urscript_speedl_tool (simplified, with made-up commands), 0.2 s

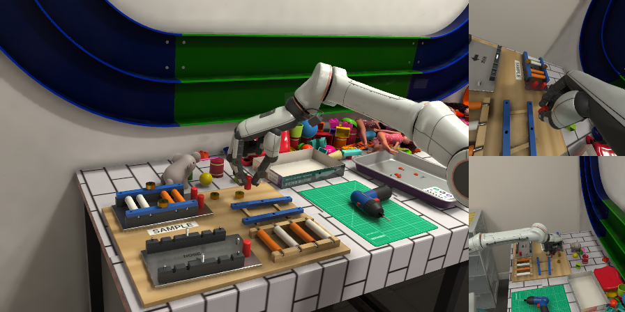R 68 446 990, -8 100 3, -98 -8 15, 7, tips 21 52 177, 34 81 178, 9 81 178, -14 58 83, -30 58 75. Camera 539, 2 37 93, 100 -7 0

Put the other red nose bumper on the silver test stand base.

speedl(in_tool([0.219, 0.003, 0.001, 0.01, 0.05, -0.69]), a=5)
rq_move(255)
set_thumb([0.000, 0.000, 0.000])
set_index([0.000, 0.000, 0.000])
set_middle([0.000, 0.000, 0.000])
set_ring([-0.002, 0.002, -0.006])
set_little([-0.003, 0.005, -0.009])
